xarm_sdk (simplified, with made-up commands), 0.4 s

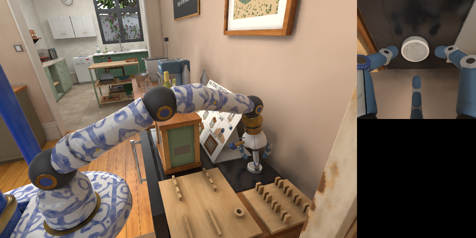R 736 26 45, 21 1 -98, 50 86 12, 70, tips 0 -43 146, 37 22 146, -37 22 146. Base. Camera 302 -471 539, 21 87 -44, 96 -27 -6
arm.set_servo_cartesian([735.7, 26.5, 45.3, 173.1, 10.1, 148.8])
arm.set_gripper_position(417)
arm.move_thumb(0.0, -43.1, 146.5)
arm.move_index(36.9, 21.7, 146.3)
arm.move_middle(-36.9, 21.7, 146.0)
base.move(0.0, 0.0, 0.0)

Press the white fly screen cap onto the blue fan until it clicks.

arm.set_servo_cartesian([734.2, 24.6, 15.4, 176.9, 4.9, 149.3])
arm.set_gripper_position(357)
arm.move_thumb(0.0, -38.1, 146.5)
arm.move_index(32.9, 18.7, 146.3)
arm.move_middle(-32.9, 18.7, 146.1)
base.move(0.0, -0.1, 0.0)
